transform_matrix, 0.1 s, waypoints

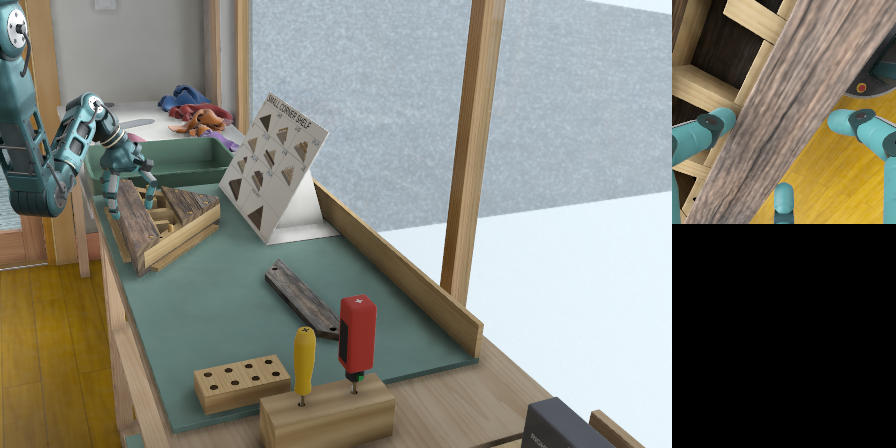R 317 296 83, -2 -1 -100, -100 1 2, 85, tips 0 -53 153, 43 25 153, -43 25 153. Base. Camera 99 -1331 725, 39 83 -39, 91 -41 4
matrix: -0.011 -1.000 -0.020 0.317 -1.000 0.011 -0.010 0.296 0.010 0.020 -1.000 0.083; gripper: 0.085; thumb: 0.000 -0.053 0.153; index: 0.043 0.025 0.153; middle: -0.043 0.025 0.153
base: 0.000 0.000 0.000

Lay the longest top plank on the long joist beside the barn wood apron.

matrix: -0.011 -1.000 -0.023 0.317 -1.000 0.011 -0.010 0.296 0.010 0.022 -1.000 0.082; gripper: 0.094; thumb: 0.000 -0.054 0.152; index: 0.049 0.028 0.153; middle: -0.049 0.028 0.153
base: 0.000 0.000 0.001
